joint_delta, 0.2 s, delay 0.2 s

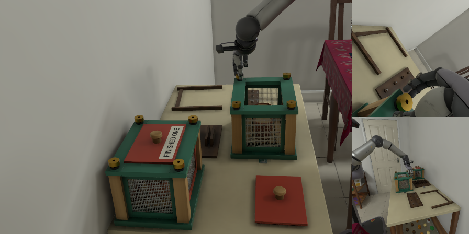R joints 132 1 10 77 -47 -71 123, 557 -207 175, 0 0 -100, -6 -100 0, 32, tips 11 17 105, 20 61 105, 5 61 106, -9 34 53. Torso joints 737. Base. Camera 826 1042 661, -3 -90 -44, -99 8 -9

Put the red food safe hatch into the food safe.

R542496512505505480462506t502497500i500503500m500504499r500500502 B500500500
